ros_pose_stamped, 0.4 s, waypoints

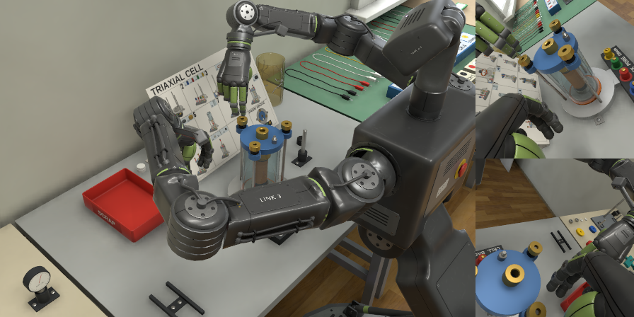R 448 77 268, -4 -2 -100, -50 86 0, 38, tips 15 20 125, 23 73 125, 6 74 125, -10 40 66, -22 39 60. L 410 277 202, -3 0 -100, -17 99 1, 38, tips 15 -20 124, 24 -73 125, 6 -74 126, -9 -40 66, -21 -39 59. Base. Camera -288 909 965, 53 -59 -62, -74 -67 1
right_pose: {position: {x: 0.4477, y: 0.0772, z: 0.2676}, orientation: {x: 0.261, y: -0.965, z: 0.004, w: 0.023}}
right_gripper: {position: 0.0380}
right_thumb: {thumb_x: 0.0148, thumb_y: 0.0203, thumb_z: 0.1245}
right_index: {index_x: 0.0234, index_y: 0.0729, index_z: 0.1251}
right_middle: {middle_x: 0.0064, middle_y: 0.0737, middle_z: 0.1248}
right_ring: {ring_x: -0.0098, ring_y: 0.0403, ring_z: 0.0661}
right_little: {little_x: -0.0215, little_y: 0.0391, little_z: 0.0598}
left_pose: {position: {x: 0.4100, y: 0.2773, z: 0.2019}, orientation: {x: 0.085, y: -0.996, z: -0.003, w: 0.013}}
left_gripper: {position: 0.0384}
left_thumb: {thumb_x: 0.0151, thumb_y: -0.0199, thumb_z: 0.1244}
left_index: {index_x: 0.0238, index_y: -0.0733, index_z: 0.1252}
left_middle: {middle_x: 0.0062, middle_y: -0.0735, middle_z: 0.1256}
left_ring: {ring_x: -0.0095, ring_y: -0.0402, ring_z: 0.0657}
left_little: {little_x: -0.0213, little_y: -0.0387, little_z: 0.0594}
base: {forward: 0.0000, left: 0.0000, turn_left: 0.000}

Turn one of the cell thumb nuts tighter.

right_pose: {position: {x: 0.4480, y: 0.0782, z: 0.2465}, orientation: {x: 0.261, y: -0.965, z: 0.004, w: 0.023}}
right_gripper: {position: 0.0293}
right_thumb: {thumb_x: 0.0159, thumb_y: 0.0288, thumb_z: 0.1235}
right_index: {index_x: 0.0234, index_y: 0.0697, index_z: 0.1250}
right_middle: {middle_x: 0.0064, middle_y: 0.0703, middle_z: 0.1248}
right_ring: {ring_x: -0.0098, ring_y: 0.0403, ring_z: 0.0641}
right_little: {little_x: -0.0215, little_y: 0.0391, little_z: 0.0578}
left_pose: {position: {x: 0.4097, y: 0.2780, z: 0.2012}, orientation: {x: 0.085, y: -0.996, z: -0.003, w: 0.013}}
left_gripper: {position: 0.0387}
left_thumb: {thumb_x: 0.0153, thumb_y: -0.0200, thumb_z: 0.1244}
left_index: {index_x: 0.0245, index_y: -0.0738, index_z: 0.1249}
left_middle: {middle_x: 0.0064, middle_y: -0.0735, middle_z: 0.1258}
left_little: {little_x: -0.0211, little_y: -0.0388, little_z: 0.0595}
base: {forward: 0.0003, left: 0.0000, turn_left: 0.000}
